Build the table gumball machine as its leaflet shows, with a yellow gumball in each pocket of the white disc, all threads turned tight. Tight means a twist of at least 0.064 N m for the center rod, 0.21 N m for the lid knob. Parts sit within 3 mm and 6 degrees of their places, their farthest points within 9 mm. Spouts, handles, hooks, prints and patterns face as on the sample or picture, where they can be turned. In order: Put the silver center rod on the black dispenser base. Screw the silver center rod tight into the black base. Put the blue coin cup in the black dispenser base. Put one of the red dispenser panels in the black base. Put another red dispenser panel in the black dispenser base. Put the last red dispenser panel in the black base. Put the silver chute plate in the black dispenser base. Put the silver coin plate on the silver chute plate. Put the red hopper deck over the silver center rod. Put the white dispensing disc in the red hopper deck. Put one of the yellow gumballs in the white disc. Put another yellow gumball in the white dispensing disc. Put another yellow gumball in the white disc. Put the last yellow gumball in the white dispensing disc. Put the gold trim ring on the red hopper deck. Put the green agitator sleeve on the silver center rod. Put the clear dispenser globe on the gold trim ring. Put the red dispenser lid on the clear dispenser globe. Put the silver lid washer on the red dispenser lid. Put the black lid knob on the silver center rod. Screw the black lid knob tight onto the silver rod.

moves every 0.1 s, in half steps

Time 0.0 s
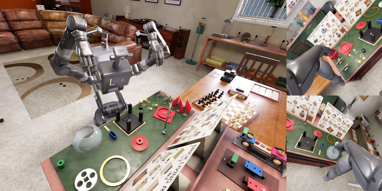C537 R436583415500600500550500414096t515488623i521606624m504606625r487607622l472604602e377596444 L524592476500600500450500587096t515512623i521394624m504394625r487393622l472396602e551595540

R499498503 L499498503
R500494504 L499494503
R498484505e501488502 L498484505e499490503
R497470508497500499500e498476505 L497472508497500499500e498478505
R496460510e496466506 L496460510e497466508
R496454510e500460504 L495456509e495462504
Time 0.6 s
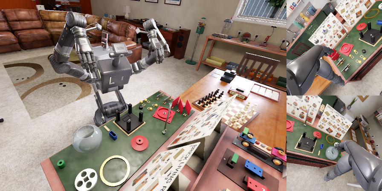C537 R435578416500600499550499414096t515488623i521606624m504606625r487607622l472604602e376592446 L523587477500600499450501587096t515512623i521394624m504394625r487393622l472396602e550591541

R498448505e504454505 L498448505e492456501
R499440503e509450507 L499442503e490452498
R499438503e512448508 L499438503e488450497
R499444503e508450508 L499444503499500498500e489452500
R501448502e506452508 L501448502e491454504
